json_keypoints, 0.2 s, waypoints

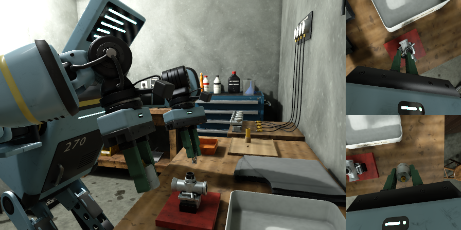R 566 -323 199, 32 -5 -94, 17 -98 11, 34. L 561 -67 161, 30 -20 -93, -53 -85 1, 14. Base. Camera 760 -640 376, -40 90 -18, 91 40 -3
{"right": {"points": [527.4, -316.8, 312.7, 561.5, -296.8, 196.2, 570.9, -349.6, 202.4]}, "left": {"points": [524.7, -43.1, 272.2, 552.3, -81.5, 160.7, 570.0, -53.0, 160.3]}, "base": [0.0, 0.0, 0.000]}

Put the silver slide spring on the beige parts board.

{"right": {"points": [527.5, -316.2, 312.8, 562.4, -300.8, 196.8, 570.1, -344.6, 202.0]}, "left": {"points": [528.3, 3.6, 278.2, 559.9, -30.3, 166.7, 573.2, -4.8, 166.4]}, "base": [0.0, 0.1, 0.000]}
